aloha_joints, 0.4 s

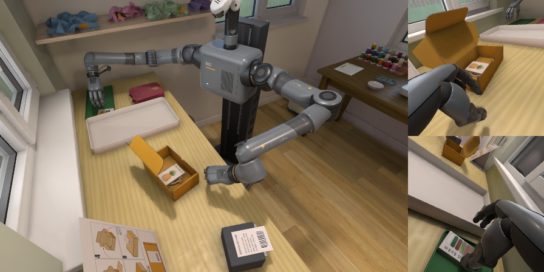R joints 14 72 9 64 107 -89 -71, 496 -589 94, 8 9 -99, 61 78 12, 70, tips 17 4 124, 28 90 125, 6 90 124, -16 90 121. L joints 46 89 -54 105 136 -53 -34, 504 259 80, -28 -33 -90, -64 76 -7, 15, tips 17 -24 124, 25 -69 125, 6 -44 75, -13 -40 67. Torso joints 580. Base. Camera 914 561 783, -55 -47 -69, -64 77 -2
[0.809, 1.555, -0.941, 1.833, 2.372, -0.933, -0.588, 0.16, 0.017, -0.024, 0.124, 0.025, -0.069, 0.125, 0.006, -0.044, 0.075, -0.013, -0.040, 0.067, 0.252, 1.263, 0.156, 1.125, 1.860, -1.557, -1.237, 0.73, 0.017, 0.004, 0.124, 0.028, 0.090, 0.125, 0.006, 0.090, 0.124, -0.016, 0.090, 0.121, 0.580, 0.000, 0.000, 0.000]

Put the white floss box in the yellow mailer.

[0.809, 1.554, -0.941, 1.833, 2.371, -0.933, -0.587, 0.16, 0.016, -0.024, 0.124, 0.025, -0.069, 0.125, 0.006, -0.044, 0.075, -0.013, -0.040, 0.067, 0.242, 1.220, 0.139, 1.098, 1.832, -1.523, -1.280, 0.73, 0.017, 0.004, 0.124, 0.028, 0.090, 0.125, 0.006, 0.091, 0.124, -0.017, 0.090, 0.121, 0.580, 0.000, 0.000, 0.000]
